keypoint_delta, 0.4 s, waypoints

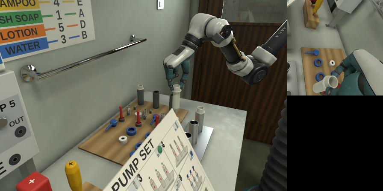R 108 278 658, 0 100 0, -93 0 -38, 11, tips 15 27 125, 15 62 126, 7 45 62, -10 42 56, -22 42 51. Base. Camera 515, -1 43 90, 100 3 0

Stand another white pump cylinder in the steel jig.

R525519389486501500512500500t501518495i503482493m500499501r500500500l501499501 B500500500
